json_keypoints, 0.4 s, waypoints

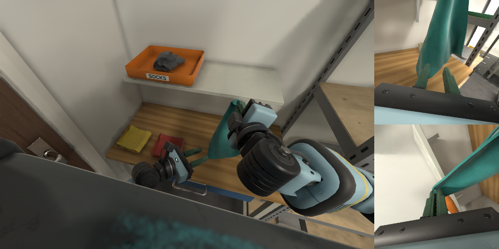R 432 -40 1173, 97 16 -20, -24 25 -94, 3. L 380 45 967, 68 -70 -22, -72 -69 -1, 30. Base. Head 15 47. Camera 85 20 1443, 66 18 -73, 26 -97 0
{"right": {"points": [315.8, -59.6, 1196.8, 434.5, -42.9, 1183.5, 429.0, -37.1, 1161.7]}, "left": {"points": [298.4, 128.7, 993.7, 361.8, 27.3, 967.0, 398.0, 62.2, 967.8]}, "base": [0.0, 0.0, 0.000], "head": [0.261, 0.822]}

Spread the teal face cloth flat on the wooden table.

{"right": {"points": [316.2, -59.5, 1196.8, 434.9, -42.9, 1183.7, 429.3, -37.0, 1161.6]}, "left": {"points": [292.5, 125.5, 997.5, 357.1, 24.3, 972.5, 392.9, 59.5, 973.2]}, "base": [0.1, 0.1, 0.000]}
